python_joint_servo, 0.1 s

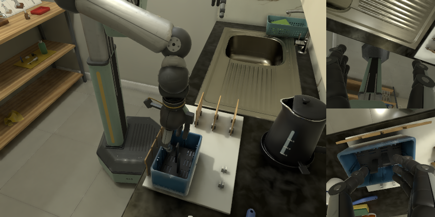R joints 20 117 -42 95 -66 25 19, 305 -674 145, 2 3 -100, 39 92 4, 49, tips 0 -34 145, 23 31 147, 0 32 147, -23 31 147. L joints 144 -3 -118 86 -63 56 -91, 482 -61 342, 0 0 -100, 0 -100 0, 126, tips 0 76 145, 23 -74 147, 0 -74 147, -23 -74 147. Torso joints 743. Base. Camera 311 -1156 693, -6 75 -66, 100 7 -1
right.servo_j([0.349, 2.041, -0.737, 1.658, -1.159, 0.439, 0.324])
right.gripper.move(0.049)
right.move_thumb(0.000, -0.034, 0.145)
right.move_index(0.023, 0.031, 0.147)
right.move_middle(0.000, 0.032, 0.147)
right.move_ring(-0.023, 0.031, 0.147)
left.servo_j([2.506, -0.057, -2.060, 1.497, -1.093, 0.970, -1.584])
left.gripper.move(0.126)
left.move_thumb(0.000, 0.076, 0.145)
left.move_index(0.023, -0.074, 0.147)
left.move_middle(0.000, -0.074, 0.147)
left.move_ring(-0.023, -0.074, 0.147)
torso.move(0.743)
base.move(0.000, 0.000, 0.000)

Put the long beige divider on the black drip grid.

right.servo_j([0.473, 2.050, -0.832, 1.715, -1.162, 0.418, 0.616])
right.gripper.move(0.028)
right.move_thumb(0.000, -0.022, 0.145)
right.move_index(0.023, 0.019, 0.147)
right.move_middle(0.000, 0.020, 0.147)
right.move_ring(-0.023, 0.019, 0.147)
